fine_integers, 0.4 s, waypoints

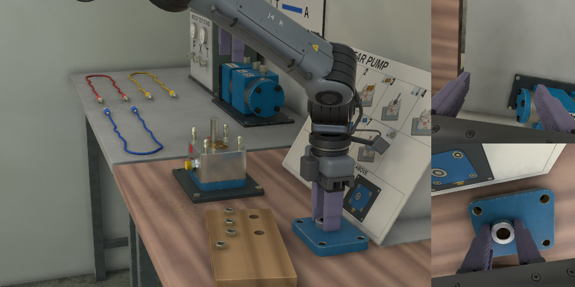R 449 -329 31, 0 0 -100, 0 -100 0, 33. L 479 282 215, 0 0 -100, 0 100 0, 94. Base. Camera -37 -1259 500, 28 91 -31, 96 -29 0
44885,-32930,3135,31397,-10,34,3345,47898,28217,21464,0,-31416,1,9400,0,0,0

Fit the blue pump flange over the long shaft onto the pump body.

44848,-32680,6879,31383,-11,47,0,47901,28221,21469,0,-31416,1,9400,-22,-19,-1
